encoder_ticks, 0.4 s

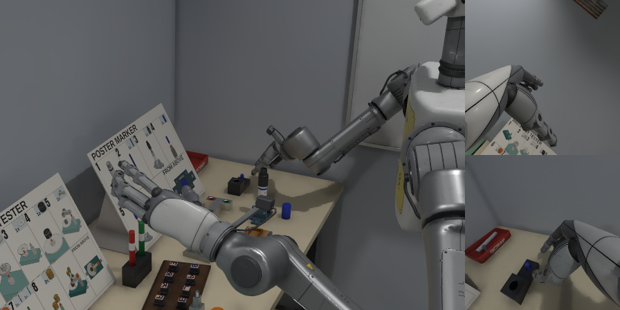R joints 4 75 -48 100 -2 -60 172, 535 -630 73, 65 -1 -76, -3 -100 -1, 26, tips 14 21 134, 16 80 136, 7 47 80, -11 43 71. L joints -13 56 21 132 54 -11 86, 530 414 513, 56 -83 3, -76 -53 -38, 104, tips 9 10 133, 25 -112 135, 7 -113 135, -11 -113 131. Torso joints 819. Base. Camera 189 1508 1069, 18 -90 -41, -98 -21 4
2094,2898,1507,3181,2025,1367,4006,26,14,21,134,16,80,136,7,47,80,-11,43,71,1898,2689,2287,3554,2661,1927,3031,104,9,10,133,25,-112,135,7,-113,135,-11,-113,131,819,0,0,2048

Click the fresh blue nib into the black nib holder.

2082,2873,1529,3165,2004,1365,4010,26,14,21,134,16,80,135,7,47,80,-11,43,71,1899,2688,2287,3554,2660,1926,3031,104,9,10,133,25,-112,135,7,-113,135,-11,-113,131,819,0,0,2048
